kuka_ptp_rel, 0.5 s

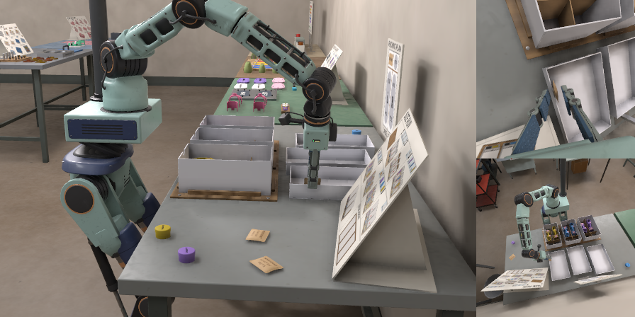R joints 43 60 30 74 -8 60 -19, 575 -166 60, 0 36 -93, 2 93 36, 30. Torso joints 376. Base. Camera 489 -1553 524, -8 95 -29, 100 8 0

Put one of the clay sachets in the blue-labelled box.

PTP_REL {A1 -0.03, A2 0.11, A3 -0.01, A4 -0.16, A5 0.01, A6 0.11, A7 -0.01}
GRIP(7.0)
